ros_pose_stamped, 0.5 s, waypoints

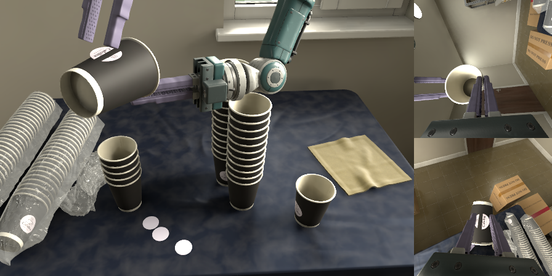R 392 6 1269, 48 -30 -82, -50 -86 2, 30. L 352 33 1157, 34 -94 7, 10 -4 -99, 5. Camera 809 120 1433, -78 3 -63, 5 100 -1
right_pose: {position: {x: 0.3917, y: 0.0058, z: 1.2691}, orientation: {x: 0.922, y: -0.247, z: 0.286, w: 0.086}}
right_gripper: {position: 0.0300}
left_pose: {position: {x: 0.3522, y: 0.0333, z: 1.1573}, orientation: {x: -0.091, y: 0.674, z: -0.716, w: 0.158}}
left_gripper: {position: 0.0046}

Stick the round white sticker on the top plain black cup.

right_pose: {position: {x: 0.3928, y: 0.0078, z: 1.2642}, orientation: {x: 0.922, y: -0.246, z: 0.286, w: 0.085}}
right_gripper: {position: 0.0220}
left_pose: {position: {x: 0.3520, y: 0.0331, z: 1.1572}, orientation: {x: -0.091, y: 0.674, z: -0.716, w: 0.158}}
left_gripper: {position: 0.0000}
